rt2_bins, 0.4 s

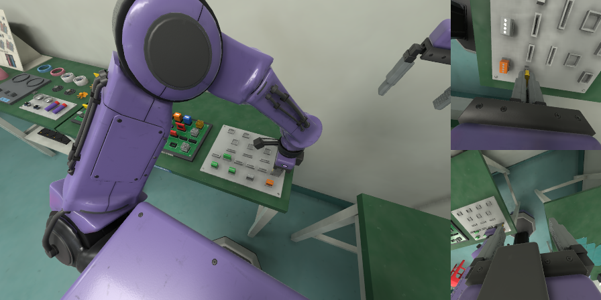R 571 -187 320, 0 0 -100, 0 -100 0, 94. L 439 -2 38, 0 0 -100, 99 12 0, 8. Camera 115 33 541, 51 27 -82, 46 -89 0

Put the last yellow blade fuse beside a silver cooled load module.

0 128 128 128 128 128 128 0 126 166 164 128 128 128 255
